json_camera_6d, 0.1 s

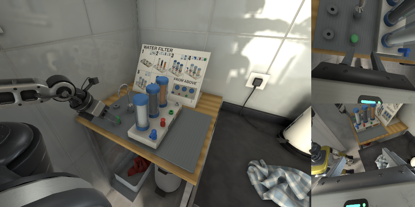R 371 76 117, -58 16 80, 65 -50 57, 110. L -183 58 533, 38 48 79, 83 20 -52, 48. Base. Head 41 35. Camera 1307, 0 -82 -58
{"right": {"position": [0.371, 0.076, 0.117], "rotation": [-0.491, -0.852, -0.183, 0.650, -0.498, 0.574], "gripper": 0.110}, "left": {"position": [-0.183, 0.058, 0.533], "rotation": [0.408, -0.853, 0.327, 0.829, 0.195, -0.524], "gripper": 0.048}, "base": [0.000, 0.000, 0.000], "head": [0.707, 0.617]}

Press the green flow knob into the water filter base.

{"right": {"position": [0.371, 0.076, 0.117], "rotation": [-0.491, -0.852, -0.183, 0.650, -0.498, 0.574], "gripper": 0.110}, "left": {"position": [-0.190, 0.053, 0.549], "rotation": [0.411, -0.895, 0.174, 0.811, 0.272, -0.517], "gripper": 0.048}, "base": [0.000, 0.000, 0.000], "head": [0.707, 0.617]}
